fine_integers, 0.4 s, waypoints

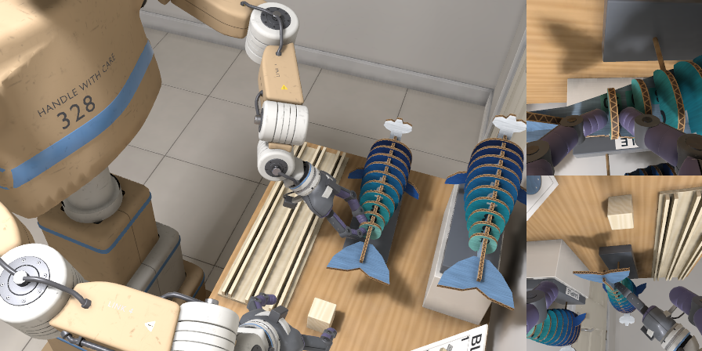R 543 -161 208, 11 74 -67, -99 15 0, 89, tips 0 -53 146, 0 53 146. L 563 120 127, 69 21 -69, -22 97 7, 8, tips 0 12 146, 0 -13 146. Base. Camera 678 -601 1007, -28 63 -73, 91 41 0
54309,-16130,20830,-15700,18343,7061,8945,0,-5336,14578,0,5269,14633,56338,11980,12733,-2277,23312,1960,841,0,1202,14609,0,-1299,14607,0,0,0

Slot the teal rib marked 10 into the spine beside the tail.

54310,-16109,20824,-15703,18343,7060,8934,0,-5351,14577,0,5298,14631,55766,11799,13391,-2272,23297,1963,1110,0,1573,14585,0,-1267,14601,0,15,-1
